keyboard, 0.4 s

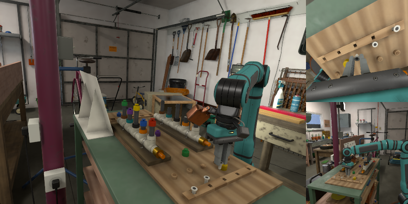R 239 302 532, 0 100 0, -94 0 -34, 17. Camera 376, 1 22 98, 100 -6 0

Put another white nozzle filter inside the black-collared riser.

> a18 r51 w71 x3
